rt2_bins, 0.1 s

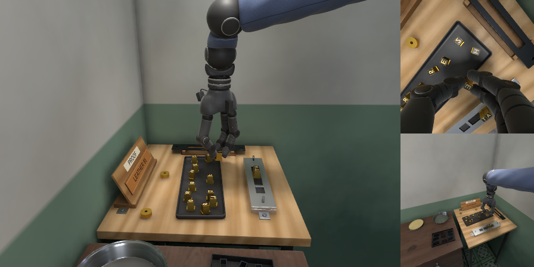R 932 -274 70, 2 1 -100, -28 -96 -2, 4, tips 0 -14 177, 15 9 177, -15 16 179. Base. Camera 529 341 406, 56 -75 -36, -80 -60 -1

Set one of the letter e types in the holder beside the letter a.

0 111 119 128 131 125 119 255 128 128 128 128 128 128 128 128 128 128 128 128
